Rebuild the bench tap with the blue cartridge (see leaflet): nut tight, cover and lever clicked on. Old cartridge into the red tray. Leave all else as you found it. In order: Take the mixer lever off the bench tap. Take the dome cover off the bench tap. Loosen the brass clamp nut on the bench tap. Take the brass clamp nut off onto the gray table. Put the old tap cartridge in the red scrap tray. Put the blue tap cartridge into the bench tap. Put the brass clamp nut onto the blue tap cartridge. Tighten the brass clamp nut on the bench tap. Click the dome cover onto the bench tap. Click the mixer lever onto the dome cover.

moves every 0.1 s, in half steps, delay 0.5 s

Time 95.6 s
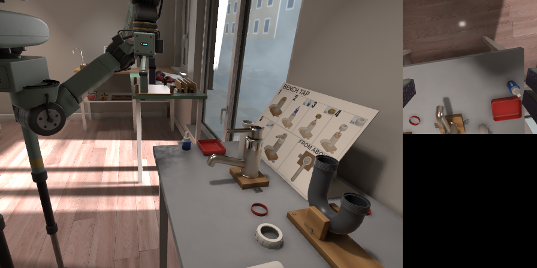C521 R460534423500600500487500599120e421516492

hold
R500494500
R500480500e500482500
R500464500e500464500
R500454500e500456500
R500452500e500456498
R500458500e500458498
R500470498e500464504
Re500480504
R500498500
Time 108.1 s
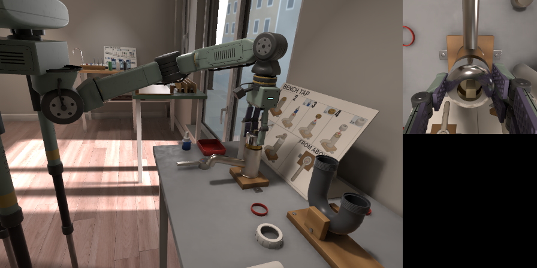C521 R541558414500600500471500596052e471522466

R459544446
R450572435
R445590430
R445598430
R447600430
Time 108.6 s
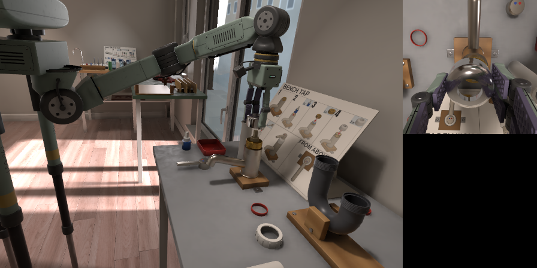C521 R538549410500600500471500596052e470517463

R450596433
R455588443
R465578456
R477564473
R490546487
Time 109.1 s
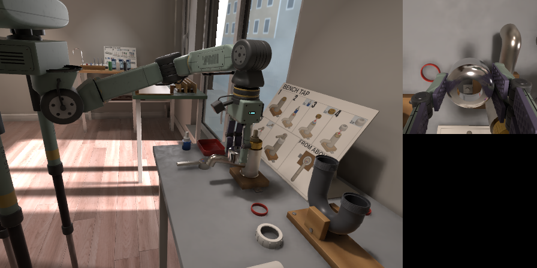C521 R522575390500600501471499596052e473526465

R495530495
R498520498
R500510500
hold
hold
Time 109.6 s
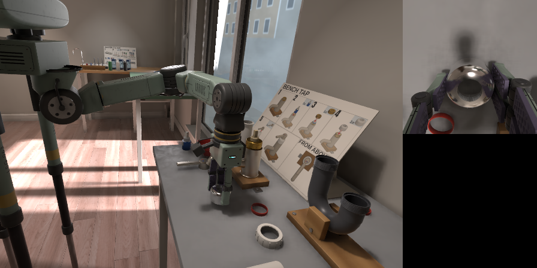C521 R516593381500600500471500596052e476534462

R500502500500500500516
hold
hold
hold
hold
hold
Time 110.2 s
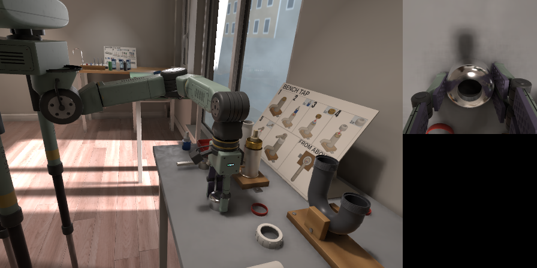C521 R515594381500600500471500596054e476536462

R502488500
R502472500
R500448502500504500500
R498428504500506500500
R499412510500510500493
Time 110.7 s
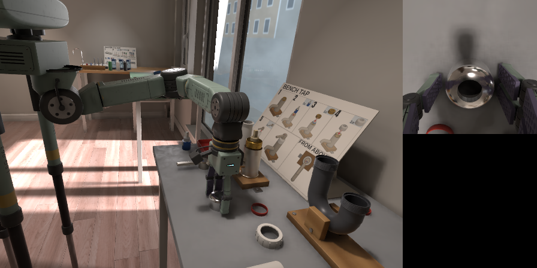C521 R515595381500600500471500596069e476536462

R501400524500516500500
R503410546500516500500
R504438570500516500500
R517460589500516500500
R536470600500518500500
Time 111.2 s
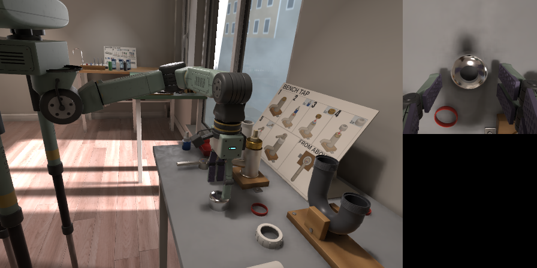C521 R516579382500600500475500597067e475528462

R561474591502518502500
R587476572502518502500
R592484547502518500500
R580500531502514498500
R559516519502510498500
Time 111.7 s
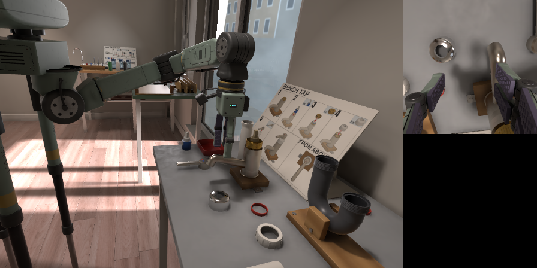C521 R519562401501600499491501600062e468523473

R529532507502506498500
R510536501
R504526500
R500514500500500500460
R500506498500500500460
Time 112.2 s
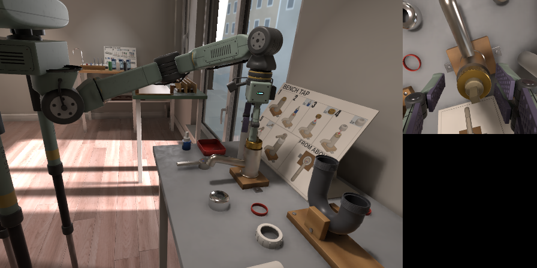C521 R540560414499600500506501600062e471524467

R500502500500500500460
R500500500500500500460
R500500500500500500460
R500500498500500500490
R500500498500500500490
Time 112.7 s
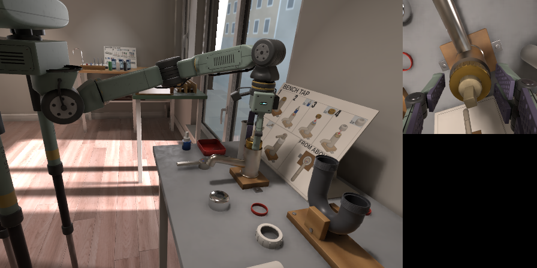C521 R541566415500600500507500600056e472527468

R500500498500500500490
hold
hold
hold
hold
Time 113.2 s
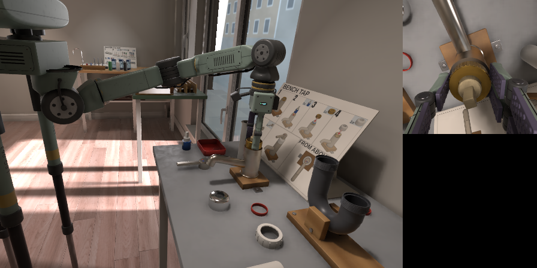C521 R541566415500600500507500600047e472527468

R500500498500472500500
R500500498500442500500
R500500498500418500500
R500500498500400500500
R500500498500392500500
R500500498500392500500
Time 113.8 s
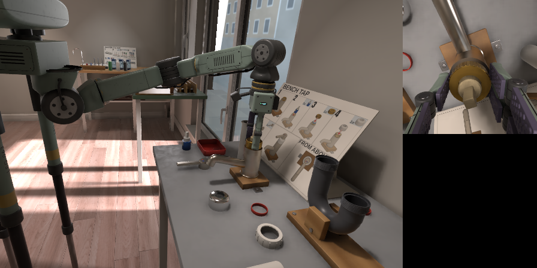C521 R541566415500600500499500600047e472527468

R500500498500388500500
R500500498500388500500
R500500498500392500500
R500500498500392500500
R500500498500392500500
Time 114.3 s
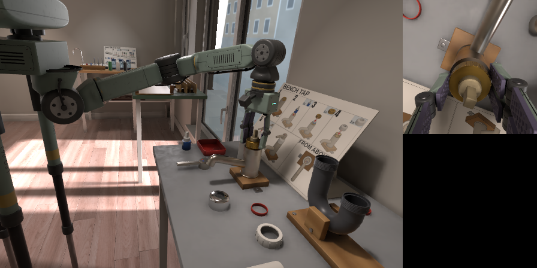C521 R541566415500600500414500552047e471524468

R500500498500388500500
R500500498500390500500
R500500498500390500500
R500500498500390500500
R500500498500392500500
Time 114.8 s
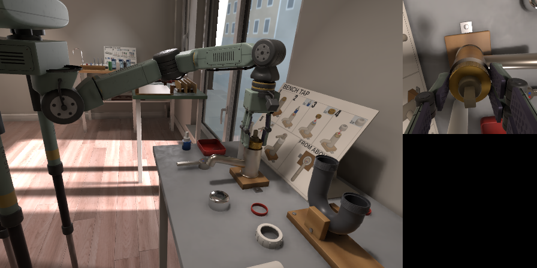C521 R542566415500600500411500454047e470520467

R500500498500390500500e496494500
R500500498500392500500
R500500498500390500500
R500500498500390500500e500506502
R500500498500390500500
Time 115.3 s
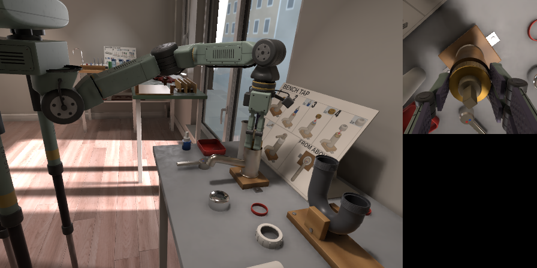C521 R542565415500600500484500401047e468516466

R500500498500390500500e498496500
R500500498500390500500e502506502
R500500498500394500500
R500500498500418500500
R500500498500448500500
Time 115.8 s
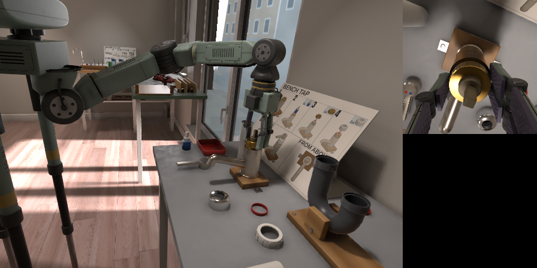C521 R542565415500600500576500435047e468515466

R500500498500474500500e502502500
hold
hold
R500500500500500500500
hold
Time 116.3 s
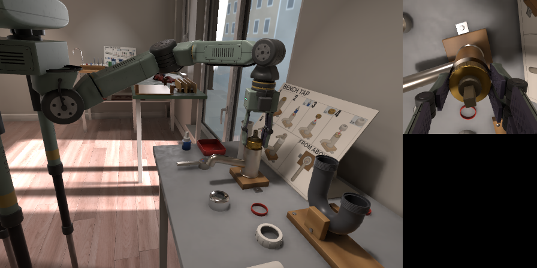C521 R541565415500600500599500512047e468514466

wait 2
R500500500500502500511
hold
R500500500500500500500
hold
R500500500500502500500
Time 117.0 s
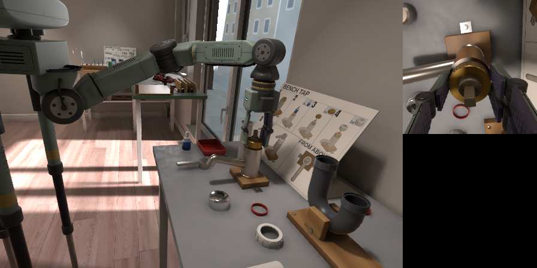C521 R541565415500600500599500516047e468515466

R500500500500522500500
R500500498500550500500
R500500500500576500500
R500500500500598500500
R500500500500608500500
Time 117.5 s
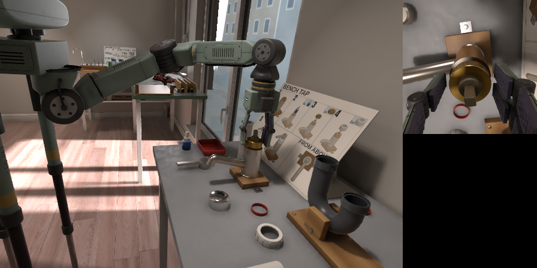C521 R541565415500600500599500515058e468515466

R500500500500610500500
R500502500500610500500
R500500500500610500500
R500500500500612500500
R500500500500610500500
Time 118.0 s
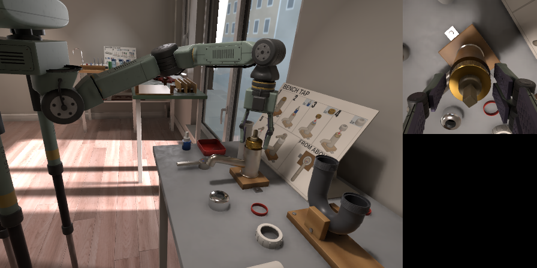C521 R541565415500600500583500445058e469518467

R500500500500608500500
R500500500500610500500
R500500500500610500500
R500500500500610498500
R500500498500610500500
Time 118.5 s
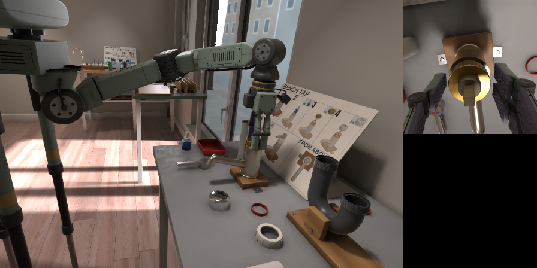C521 R541565415500600500495500400058e470522468

R500502500500608500500
R500502500500612500500
R500500500500610500500
R500500500500610500500e500492498
R500500500500610500500
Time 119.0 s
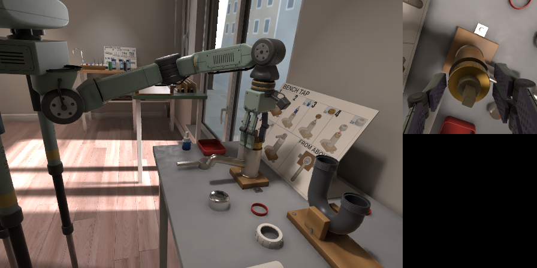C521 R541565415500600500412500452058e471525468

R500498500500610500500
R500500500500608500500
R500502500500610500500
R500500500500608500500e496488500
R500500500500584500500
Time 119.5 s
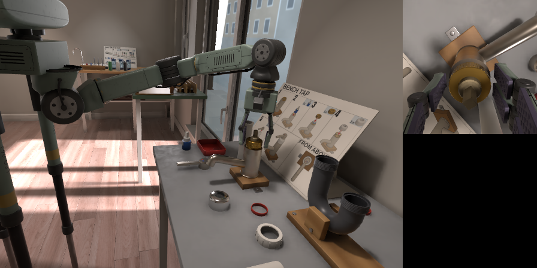C521 R541565415500600500415500552058e472526468

R500498502500558500500
R500500500500532500500
hold
hold
R500500500500498500460
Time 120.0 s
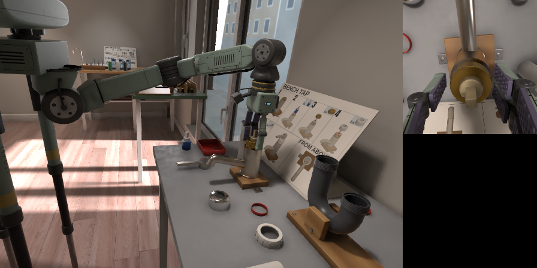C521 R541565415500600500493500600058e472526468

R500500500500500500460
R500500500500500500460
hold
hold
hold
R500500500500500500460
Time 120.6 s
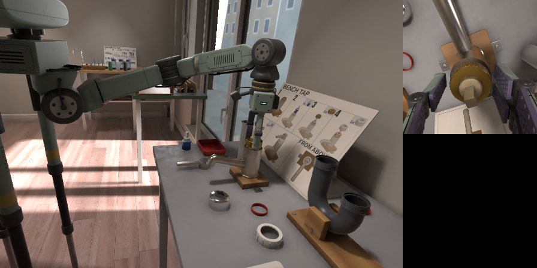C521 R541565415500600500508500600058e472526468

R500500500500500500490
R500500500500500500490
R500500500500500500490
R500500500500498500500
R500500500500478500500
R500500500500452500500
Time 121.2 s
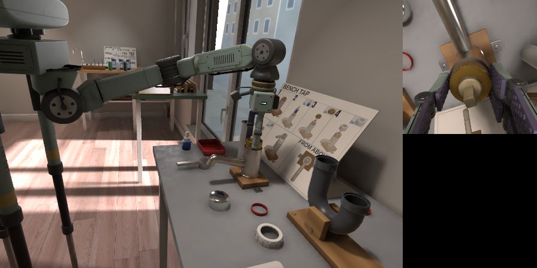C521 R541565415500600500507500600047e472526468

R500500500500424500500
R500500500500402500500
R500500500500392500500
R500500500500392500500
R500500500500388500500
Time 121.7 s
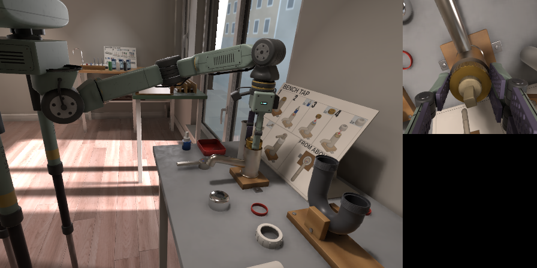C521 R541565415500600500496500600047e472526468

R500500500500392500500e492480499
R500500500500392500500
R498500500500390500500
R498500500500390500500
R498500500500390500500
